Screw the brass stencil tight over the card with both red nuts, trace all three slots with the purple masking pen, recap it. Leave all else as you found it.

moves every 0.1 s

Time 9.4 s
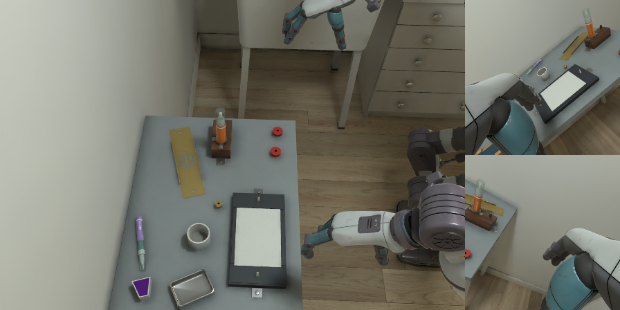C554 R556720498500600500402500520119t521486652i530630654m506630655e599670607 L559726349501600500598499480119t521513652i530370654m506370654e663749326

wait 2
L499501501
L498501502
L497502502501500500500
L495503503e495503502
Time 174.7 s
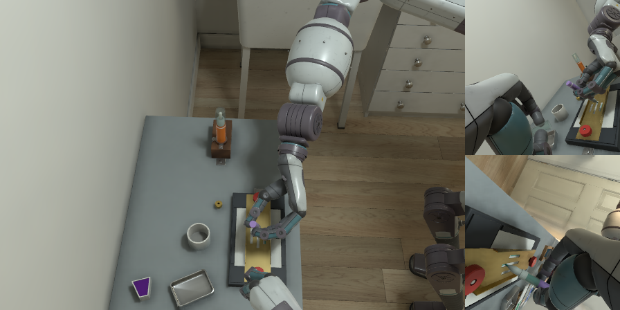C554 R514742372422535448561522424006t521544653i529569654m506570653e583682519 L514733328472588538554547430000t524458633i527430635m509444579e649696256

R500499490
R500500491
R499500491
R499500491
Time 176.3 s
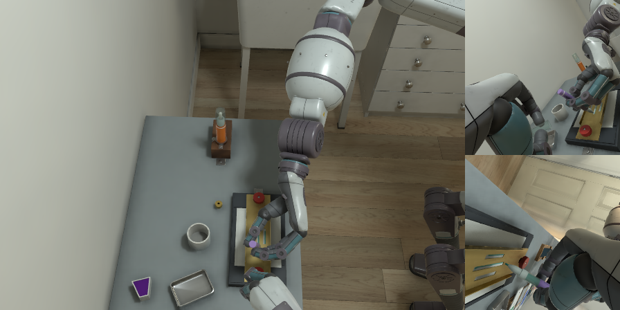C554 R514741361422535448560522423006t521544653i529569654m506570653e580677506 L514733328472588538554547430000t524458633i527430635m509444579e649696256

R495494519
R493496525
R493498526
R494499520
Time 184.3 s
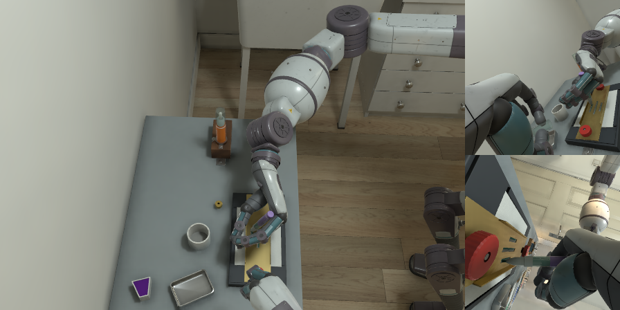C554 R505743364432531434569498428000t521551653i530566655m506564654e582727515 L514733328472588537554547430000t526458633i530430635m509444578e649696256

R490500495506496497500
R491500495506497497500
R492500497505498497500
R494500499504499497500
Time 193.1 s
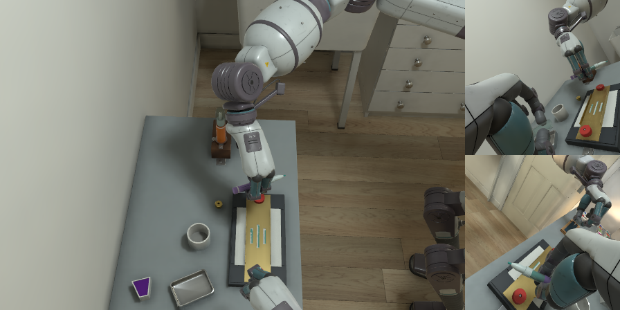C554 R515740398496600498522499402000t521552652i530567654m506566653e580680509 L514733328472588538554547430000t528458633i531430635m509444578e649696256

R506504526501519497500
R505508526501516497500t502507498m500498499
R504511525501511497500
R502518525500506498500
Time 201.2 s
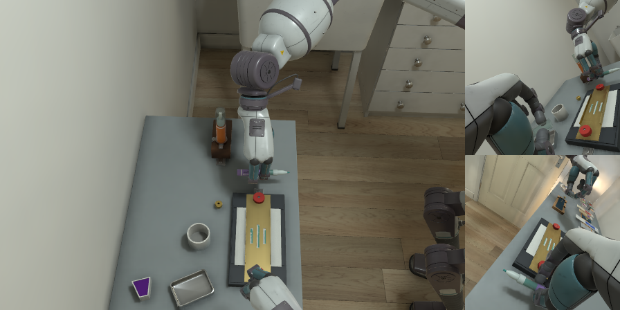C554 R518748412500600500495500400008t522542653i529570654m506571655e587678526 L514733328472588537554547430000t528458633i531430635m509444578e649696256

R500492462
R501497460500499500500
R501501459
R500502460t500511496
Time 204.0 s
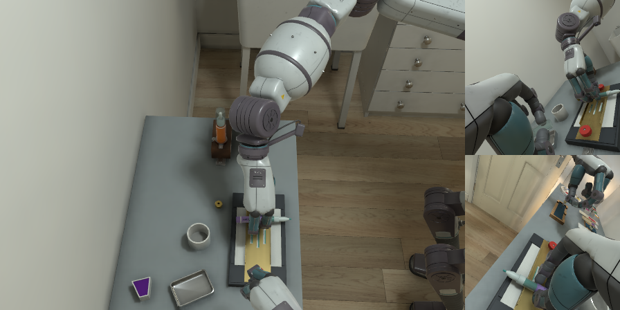C554 R517752383499600500496500400011t521540653i530571655m506572655e578679500 L514733328472588538554547430000t528458633i531430635m509444578e649696256

R499503502t500500499i500501500m500502500
R499504501t500499500i500501500
Rt500496500i500504500m500504500
Rt500496500
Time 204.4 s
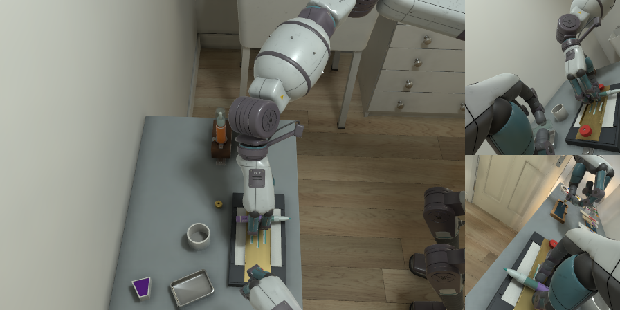C554 R517753384499600500496500400017t521538653i530574655m506575654e578680501 L514733328472588538554547430000t528458633i531430635m509444578e649696256

Rt500499500i501500500m500498500
Ri500499500m500495500
Rt500500501i500499500m500495500
Ri500501500m500495500
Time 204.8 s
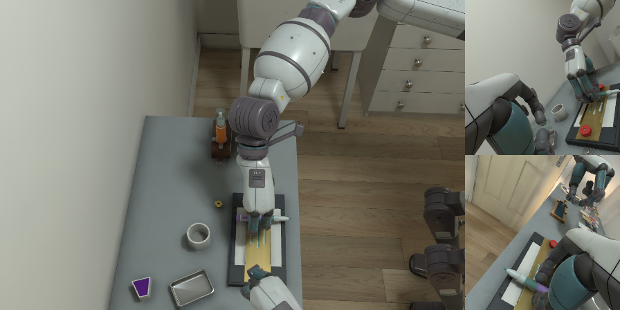C554 R517753384499600500496500400016t521537653i530574655m506571655e578680501 L514733328472588538554547430000t528458633i531430635m509444578e649696256

Rm500495500
Rm500494500
Rt500504499i500499499m500499499
Rt500508498i500496499m500500499
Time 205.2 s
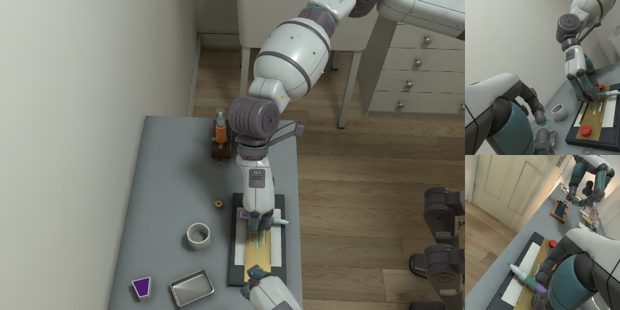C554 R517753384499600500496500400013t522537653i530574654m506568655e578680501 L514733328472588538554547430000t528458633i531430635m509444578e649696256

Rt501512497i500494498m500499498
Rt500509498
Rm500497499
hold
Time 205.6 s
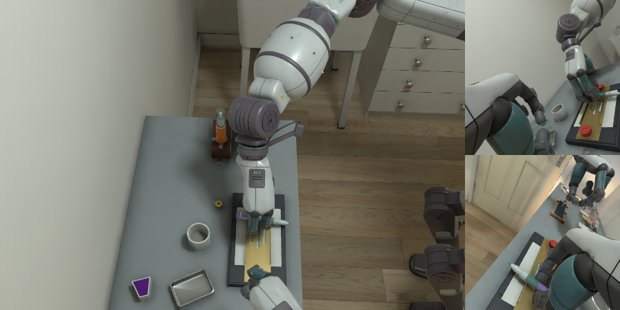C554 R517753384499600500496500400011t521540653i530572654m505569654e578680501 L514733328472588538554547430000t528458633i531430635m509444578e649696256

hold
R500499500t502514496i499492498m501494497
R500498500t503523492i499486495m501491495
R500495500t503527491i499484494m501490495
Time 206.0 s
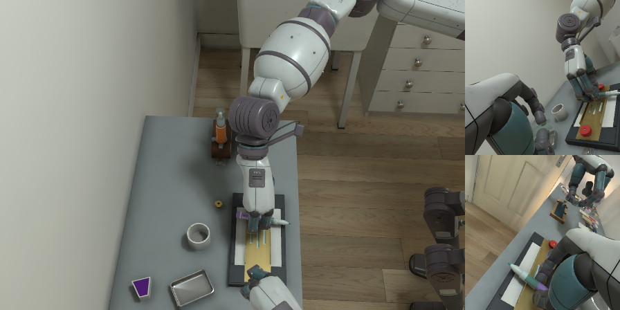C554 R517753384499600500496500400009t521541653i530572654m506568654e578680501 L514733328472588538554547430000t528458633i531430635m509444578e649696256

R500494500i499484494
R500496500t503526491
hold
Ri500483493
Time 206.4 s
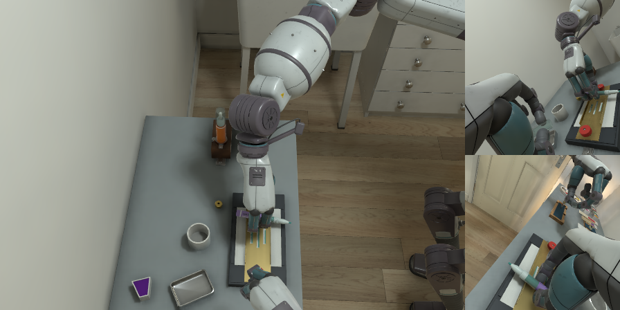C554 R517751384499600500496500400009t521541653i529572654m506568654e578679501 L514733328472588538554547430000t528458633i531430635m509444578e649696256

hold
R500499500
R500496500
R500493500
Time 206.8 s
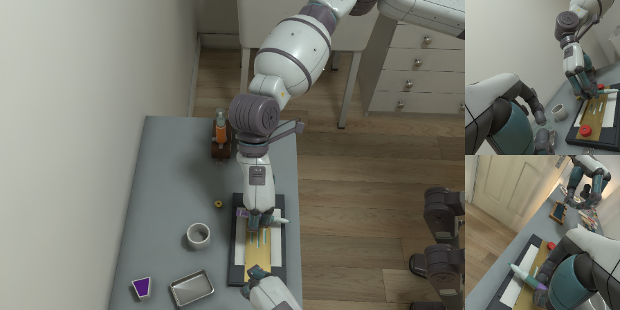C554 R517750384499600500496500400009t521541653i529571654m506568654e578678501 L514733328472588538554547430000t528458633i531430635m509444578e649696256

R501487499499498504500
R502482498498495509500
R504480497497490516500
R505482497496487521500
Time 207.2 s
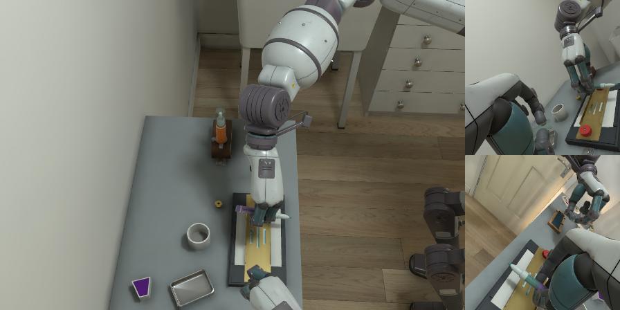C554 R517743382482598496507498400009t521541653i529571654m506568654e580675504 L514733328472588538554547430000t528458633i531430635m509444578e649696256

R505485496496486524500
R504488496496486525500
R505491496495485525500
R504493497495485525500
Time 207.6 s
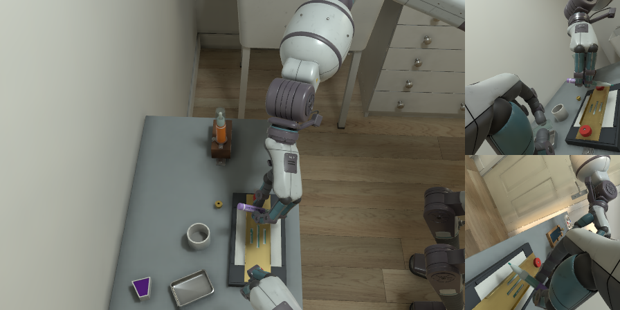C554 R518737380450585483530498405009t521541653i529571654m506568654e583672512 L514733328472588538554547430000t528458633i531430635m509444578e649696256

R504496497496485524500
R504498496496485524500
R503500496495485525500
R502502497495485525500
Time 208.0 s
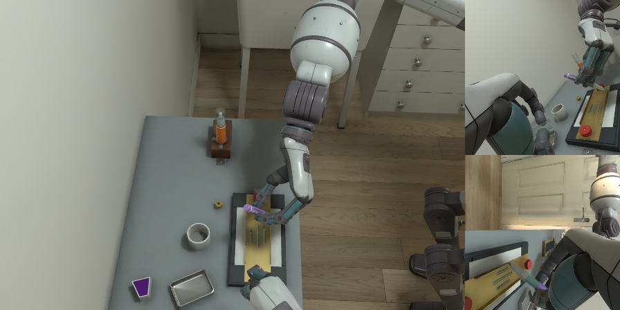C554 R518736377429560464550508414009t521541653i529571654m506568654e585677520 L514733328472588538554547430000t528458633i531430635m509444578e649696256

R501505498496486524500
R501506498496487522500
R500505498497490516500
R500504499498494510500
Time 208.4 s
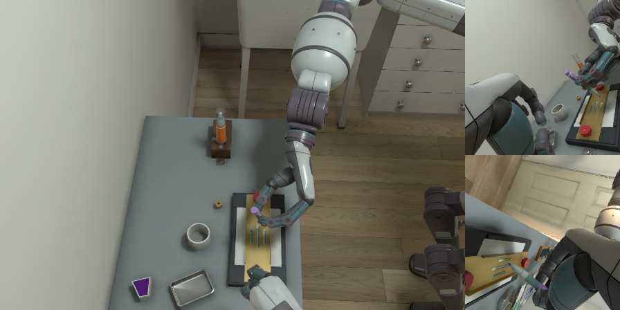C554 R518737376422537449560520423009t521541653i529571654m506568654e585690526 L514733328472588538554547430000t528458633i531430635m509444578e649696256

hold
hold
R500500500500500500500
hold
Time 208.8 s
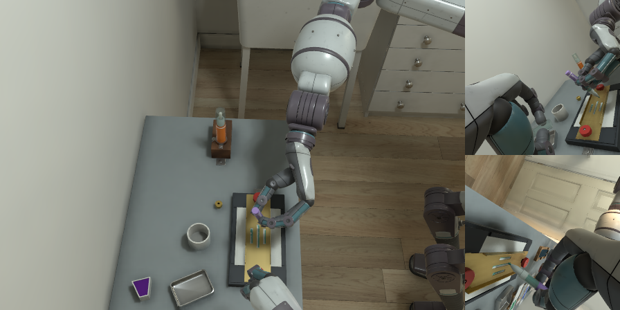C554 R519737376422535448561521423009t521541653i529571654m506568654e585693527 L514733328472588538554547430000t528458633i531430635m509444578e649696256

hold
R499504499
R498508499
R498510499
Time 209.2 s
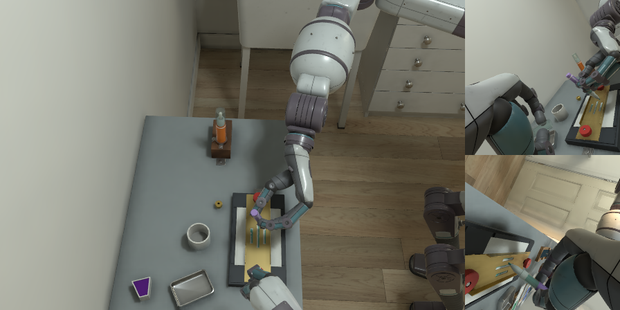C554 R518739375422535448561521423009t521541653i529571654m506568654e584694526 L514733328472588538554547430000t528458633i531430635m509444578e649696256

R498509499
R499505499e499501498
Re500499500
hold
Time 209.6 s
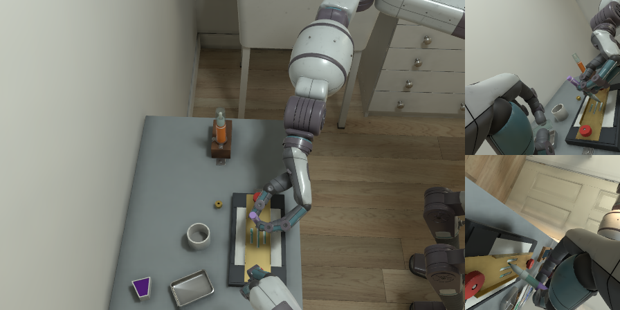C554 R518741375422535448561521423009t521541653i529571654m506568654e584695526 L514733328472588538554547430000t528458633i531430635m509444578e649696256

hold
R500502500
R501504500
R501504500
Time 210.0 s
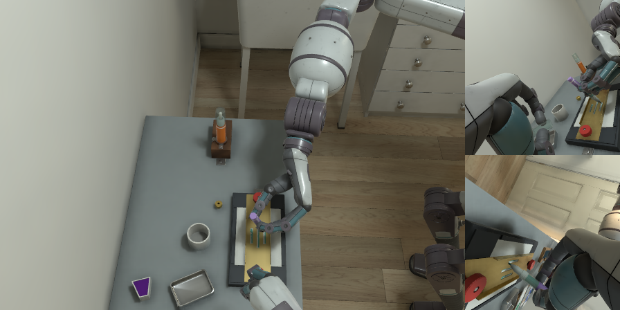C554 R518742375422535448561521423009t521541653i529571654m506568654e584695526 L514733328472588538554547430000t528458633i531430635m509444578e649696256

R501503500
R500502498
R500501495
R500501492
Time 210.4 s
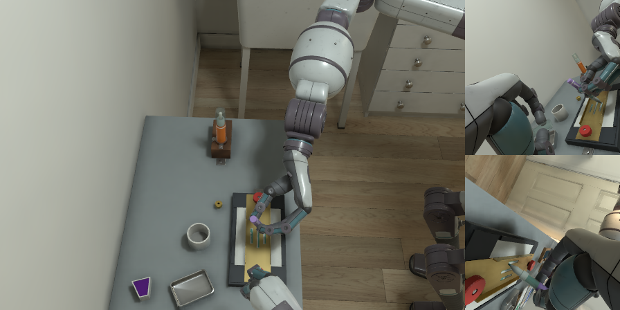C554 R518742374422535448561521423009t520541653i529571653m506569654e584695525 L514733328472588538554547430000t528458633i531430635m509444578e649696256

R500501491
R500500490
R499500491
R499500490
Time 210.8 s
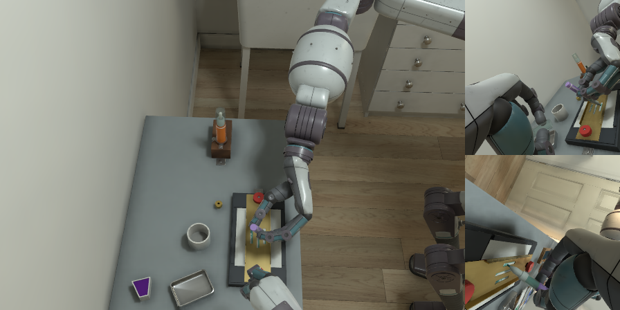C554 R518743370422535448561521423009t520541653i529570653m506569655e582693521 L514733328472588538554547430000t528458633i531430635m509444578e649696256

R499500490e497493490
R500500490
R500500491
R500500493
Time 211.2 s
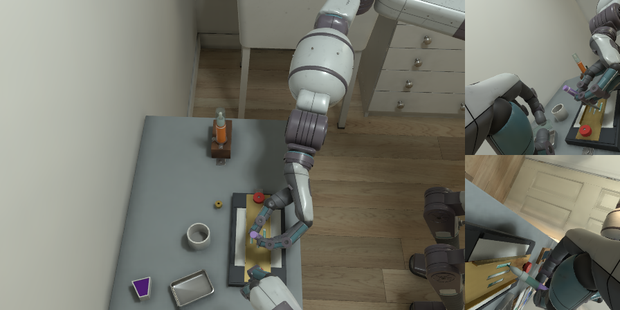C554 R518743366422535448561521423009t520541653i529570653m506569655e581691517 L514733328472588538554547430000t528458633i531430635m509444578e649696256

R499499495
R499498499
R499495503
R496494509
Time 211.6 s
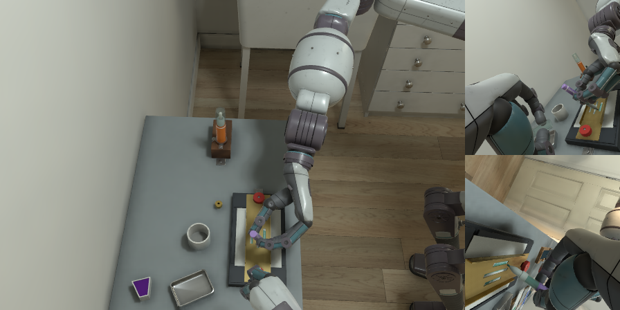C554 R517741366422535448560521423009t520541653i529570653m506569654e581691517 L514733328472588538554547430000t528458633i531430635m509444578e649696256

R491494514
R485497519
R482499521
R486502516
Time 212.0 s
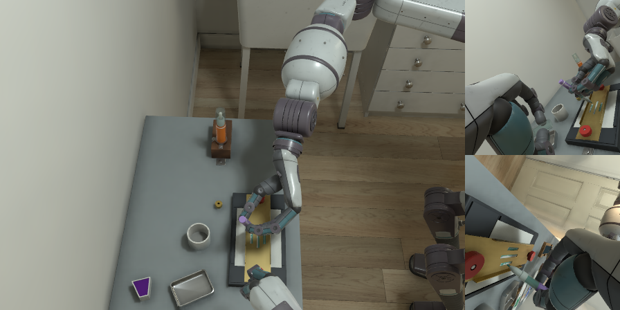C554 R511740374422535448561521423009t520541653i529570653m506569654e582699523 L514733328472588538554547430000t528458633i531430635m509444578e649696256

R493504508
R497503503
hold
hold
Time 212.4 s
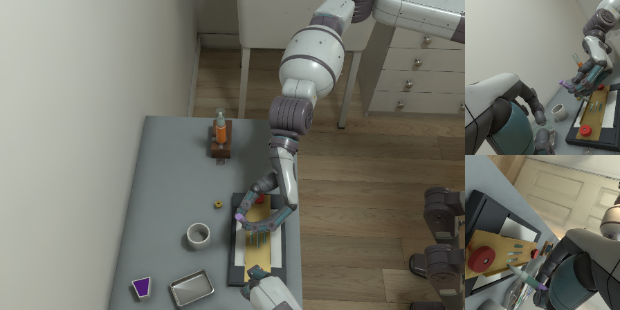C554 R510741375422535448561521423009t520541653i529570653m506569654e583703524 L514733328472588538554547430000t528458633i531430635m509444578e649696256

hold
R501500498
R503500496
R503502495
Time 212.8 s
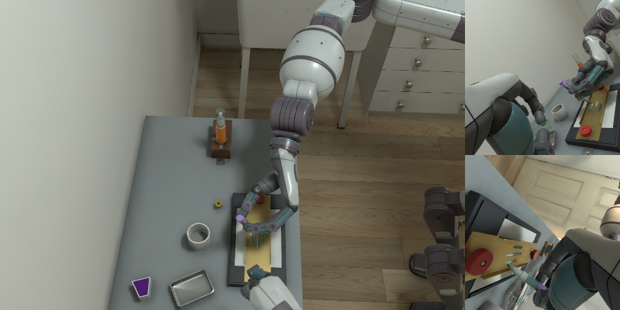C554 R511741374422535448561521423009t520541653i529570653m506569654e583702523 L514733328472588538554547430000t528458633i531430635m509444578e649696256

R502503497
hold
R500501501
R500501502
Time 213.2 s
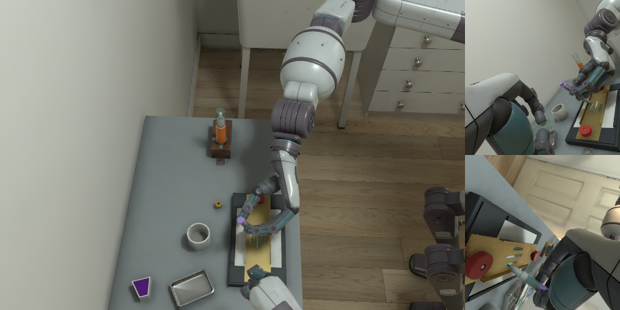C554 R511742374422535448561521423009t520541653i529570653m506569654e582701523 L514733328472588538554547430000t528458633i531430635m509444578e649696256

R500501502
R500500500
R500500497
R500500494
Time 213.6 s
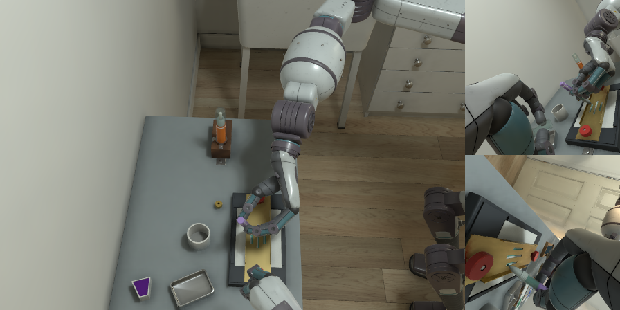C554 R511742373422535448561521423009t520541653i529570653m506569654e582702523 L514733328472588538554547430000t528458633i531430635m509444578e649696256

R500501491
R500500490
R500500490
R500500491
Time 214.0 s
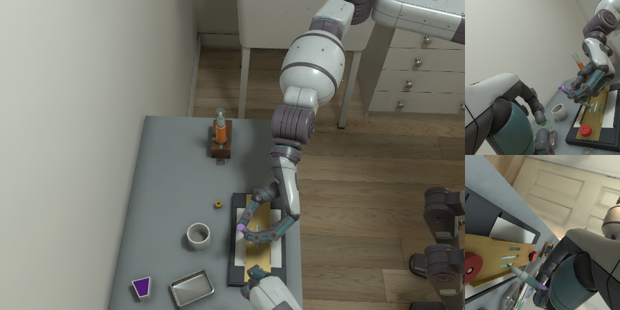C554 R511742369422535448561521423009t520541653i529570653m506569654e581700519 L514733328472588538554547430000t528458633i531430635m509444578e649696256

R499500491
R499500491
R500500491
R500500491t506526491m500489495
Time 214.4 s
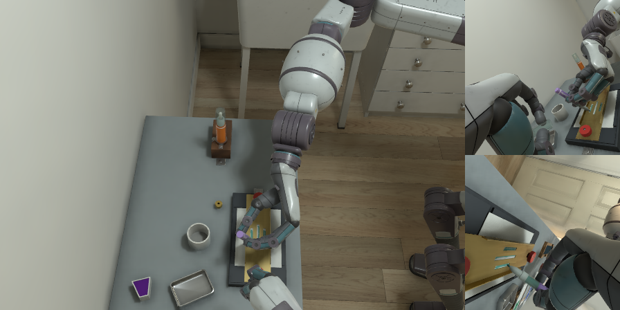C554 R511742365422535448561521423009t520541653i529570653m506569654e580700516 L514733328472588538554547430000t528458633i531430635m509444578e649696256

R500500492
R500499496
R500497500
R500493504
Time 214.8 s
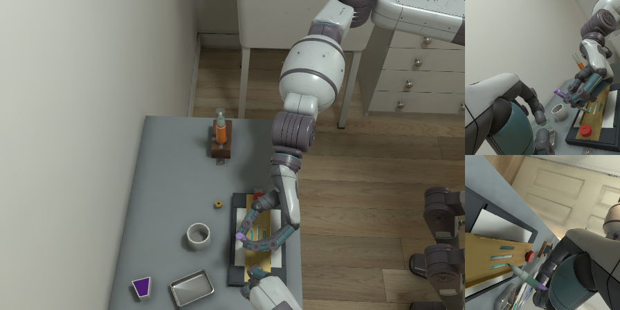C554 R511742364422535448561521423008t521540653i529571653m505568654e579699514 L514733328472588538554547430000t528458633i531430635m509444578e649696256

R501490507
R501487510
R500488512
R499493508
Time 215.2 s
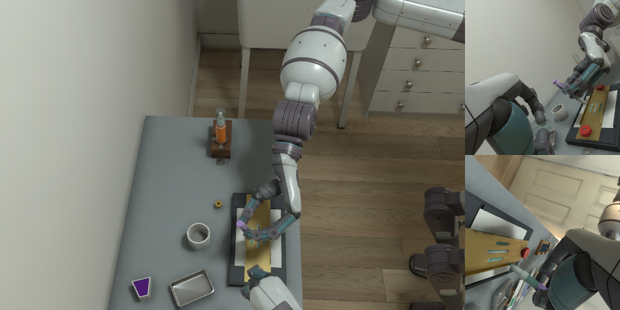C554 R511736369422535448560521423008t521540653i529571653m505568654e581697518 L514733328472588538554547430000t528458633i531430635m509444578e649696256

R500498503
Lt503479487
hold
hold
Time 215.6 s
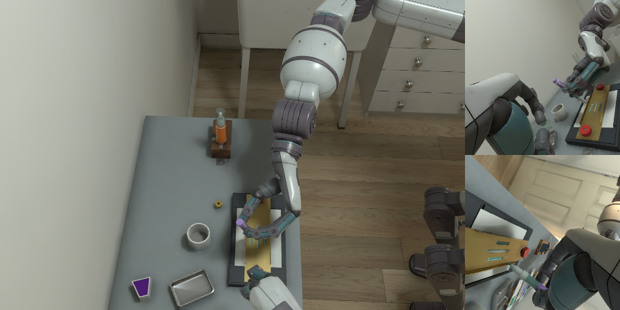C554 R511736369422535448561521423008t521540653i529571653m505568654e581697519 L514733328472588538554547430000t528458633i531430635m509444578e649696256

R503503506t504527490m501491496
R506506513
R507508518
R507509519
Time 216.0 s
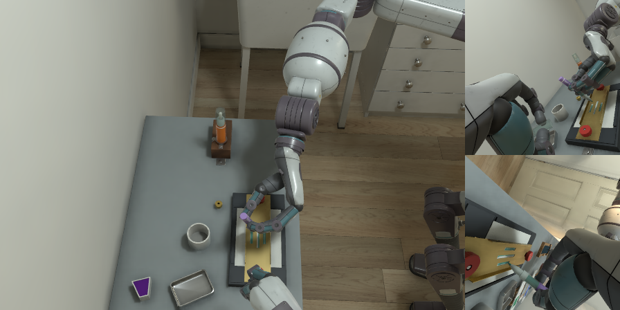C554 R513739374422535448560521423008t521540653i529571653m505568654e583698523 L514733328472588538554547430000t528458633i531430635m509444578e649696256

R505509513
R502508506
R501506501
R500503500
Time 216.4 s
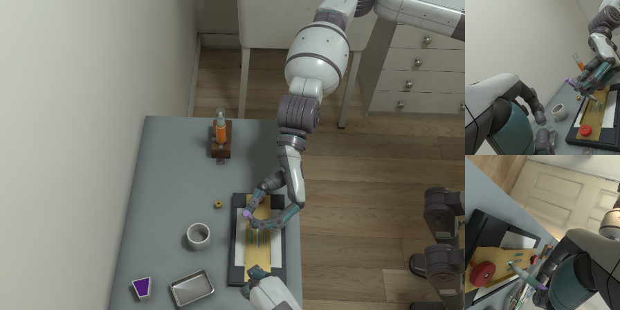C554 R514742377422535448561521423008t521540653i529571653m505568654e584700527 L514733328472588538554547430000t528458633i531430635m509444578e649696256

R500501498
R500500495
R500500492
R500500490t503526490
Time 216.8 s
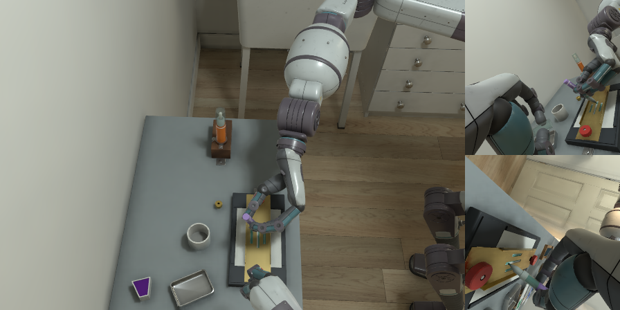C554 R514742375422535448561521423008t521540653i529571653m504568654e583699525 L514733328472588538554547430000t528458633i531430635m509444578e649696256

R500500490
R499500491
R499500491e497495492
R500500491e497493491
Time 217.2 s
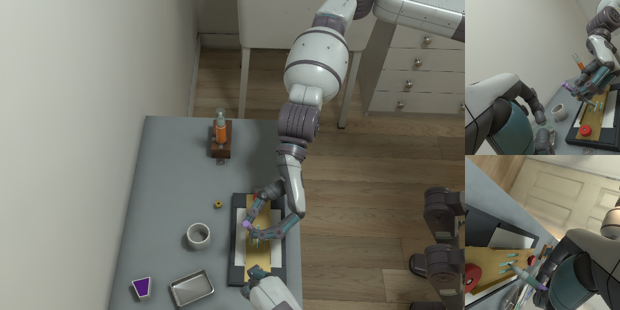C554 R514742370422535448561521423008t520540653i529571653m504568654e582698521 L514733328472588538554547430000t528458633i531430635m509444578e649696256

R500500490e497494491
R500500490
R500500491
R500499491
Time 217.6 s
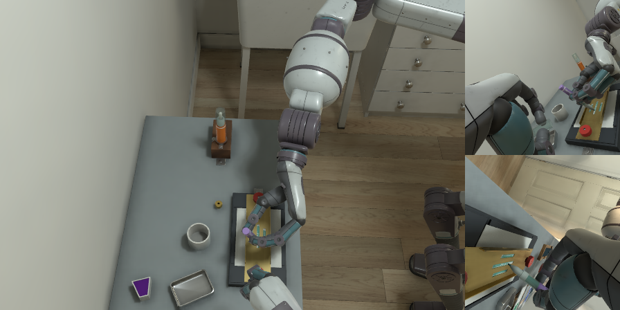C554 R514742366422535448561521423008t520540653i529570653m504568654e581696517 L514733328472588538554547430000t528458633i531430635m509444578e649696256

R500500490
R499500491
R499500492
R500500492
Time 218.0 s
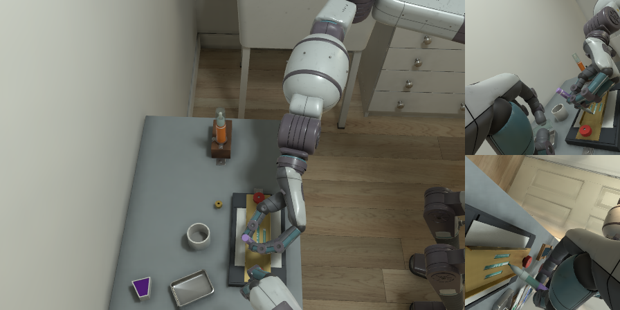C554 R514742363422535448561521423009t520540653i529570653m504568655e579695514 L514733328472588538554547430000t528458633i531430635m509444578e649696256

R500499495
R500497500
R500494505
R500490509
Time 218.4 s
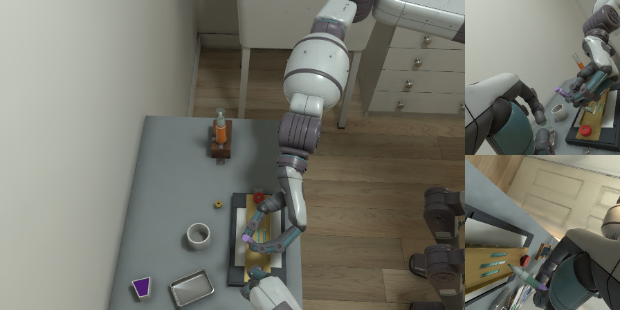C554 R514740363422535448560521423008t520540653i529570653m504568655e579694513 L514733328472588538554547430000t528458633i531430635m509444578e649696256

R501487511
R501487511
R500492507
hold
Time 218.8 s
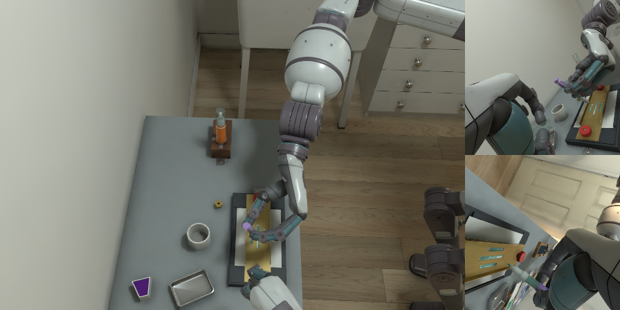C554 R514736367422535448561521423008t520540653i529570653m504568655e581693518 L514733328472588538554547430000t528458633i531430635m509444578e649696256

hold
hold
R501504506
R501509511
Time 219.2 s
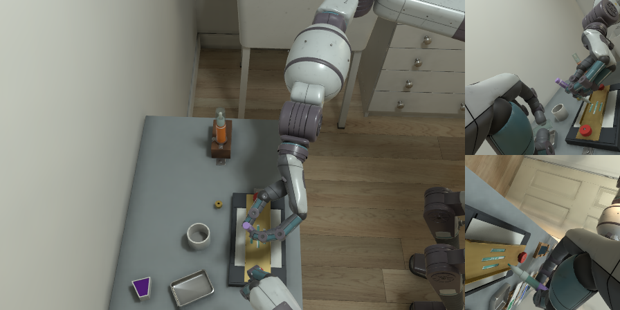C554 R514737368422535448560521423008t520540653i529570653m504568655e581693518 L514733328472588538554547430000t528458633i531430635m509444578e649696256

R501512514
R501512513
R500510508
R500508502t504526491i501485494m502490494
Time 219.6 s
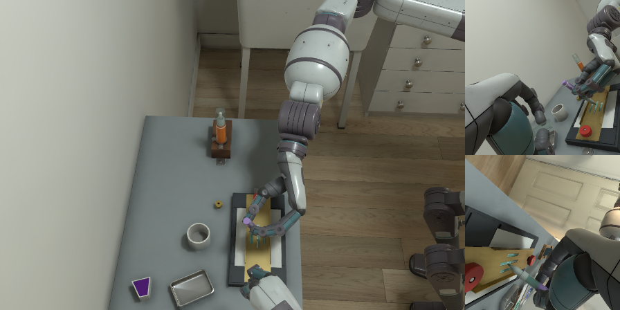C554 R514742372422535448561521423008t520540653i529570653m505568655e583698523 L514733328472588538554547430000t528458633i531430635m509444578e649696256

hold
R500502499
R500501496
R499501493
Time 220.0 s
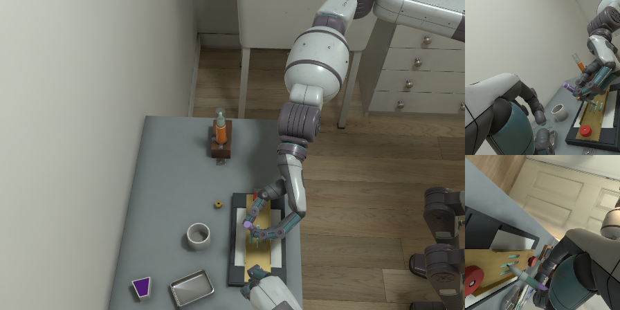C554 R514743371422535448561521423009t520540653i531570653m506569654e582698522 L514733328472588538554547430000t528458633i531430635m509444578e649696256

R499501491i499486495m501489495
R500501490
R500500490
R500500491t505526491i498488495m500487493
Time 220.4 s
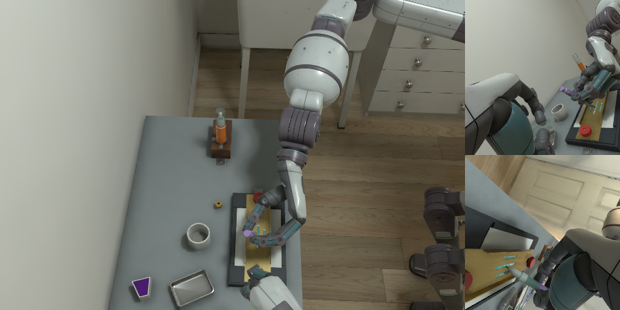C554 R514743367422535448561521423009t520540653i531569654m506570655e581696518 L514733328472588538554547430000t528458633i531430635m509444578e649696256

R499500491
R499500490
R499500490
R500501491
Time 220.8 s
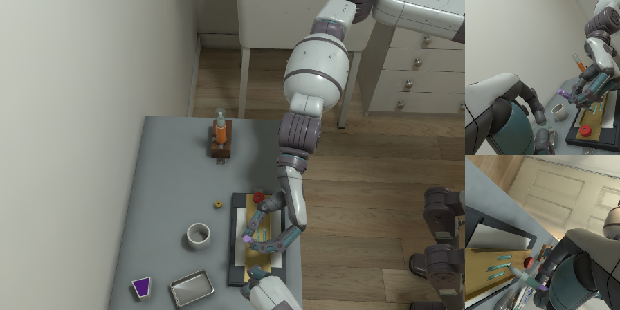C554 R514743363422535448561521423009t520540653i530570653m505569654e580695515 L514733328472588538554547430000t528458633i531430635m509444578e649696256

R500501492t506526491i500486494m502488494
R500500493
R500499496
R499497500i499488495
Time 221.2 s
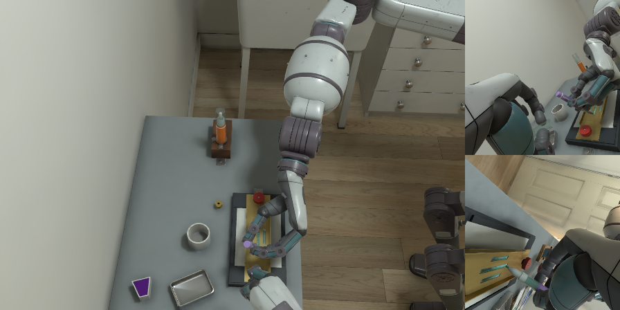C554 R514743361422535448561521423009t520540653i531569653m506569654e579694512 L514733328472588538554547430000t528458633i531430635m509444578e649696256

R500493505
R500489508
R500487511
R500488511
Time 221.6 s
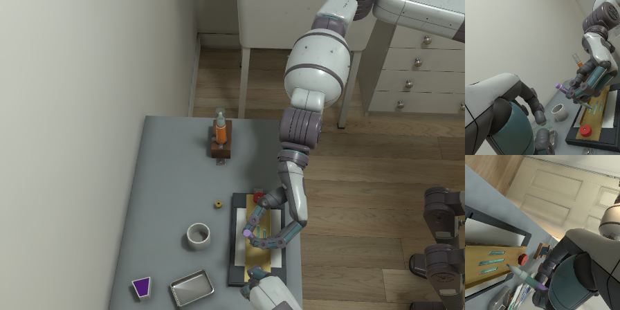C554 R514738365422535448560521423009t521540653i530570653m507568654e580694515 L514733328472588538554547430000t528458633i531430635m509444578e649696256

R500492507
hold
hold
hold
